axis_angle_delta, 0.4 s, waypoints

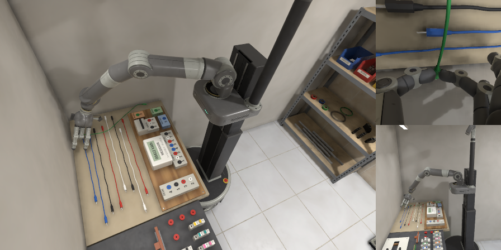R 808 -222 904, 47 15 -87, -3 99 15, 4, tips 0 -17 158, 30 96 175, 0 11 160, -30 96 176. Base. Camera 624 668 1952, -34 -55 -76, -90 42 11

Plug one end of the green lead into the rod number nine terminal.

position: -2.3 -1.8 6.5; rotation: -0.65 0.19 0.74 11.3; gripper: 0.0; thumb: 0.0 1.2 -0.6; index: 0.0 0.1 0.0; middle: 0.0 -1.8 -1.1; ring: 0.0 0.0 0.0
base: -0.1 0.0 0.0
